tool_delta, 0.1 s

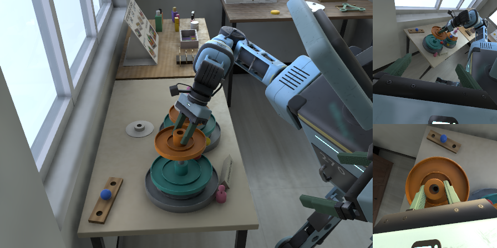R -28 658 850, -42 87 -27, -54 0 84, 43. L 241 438 438, -50 52 69, 72 -20 67, 110. Base. Camera 1649, -1 58 81, 100 1 0

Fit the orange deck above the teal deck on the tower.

R489500519500500500490 L500500500 B500500500
